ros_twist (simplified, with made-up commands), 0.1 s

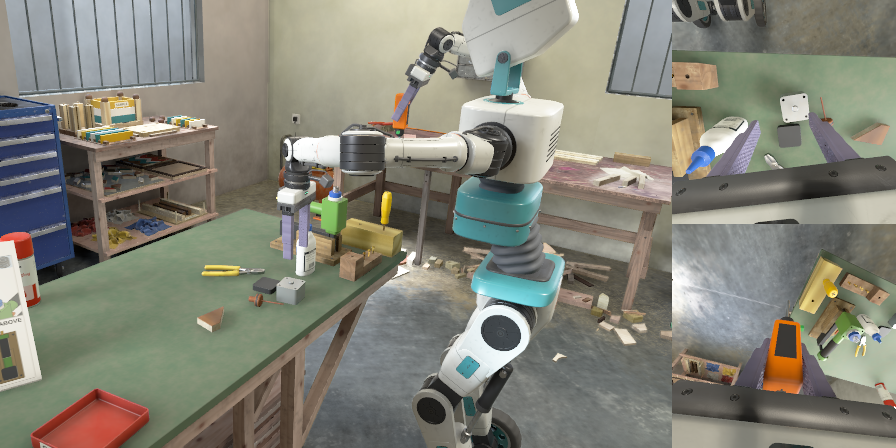R 428 -194 1166, 42 7 -91, -17 99 0, 42. L 465 338 883, -1 0 -100, -13 99 0, 80. Base. Camera -213 1430 1429, 43 -83 -35, -88 -48 5

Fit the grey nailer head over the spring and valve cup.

right_twist: {linear: {x: 0.000, y: 0.000, z: 0.000}, angular: {x: 0.00, y: 0.00, z: 0.00}}
right_gripper: {position: 0.032}
left_twist: {linear: {x: -0.006, y: 0.069, z: -0.151}, angular: {x: -0.02, y: 0.00, z: 0.06}}
left_gripper: {position: 0.080}
cmd_vel: {linear: {x: 0.000, y: 0.000}, angular: {z: 0.00}}
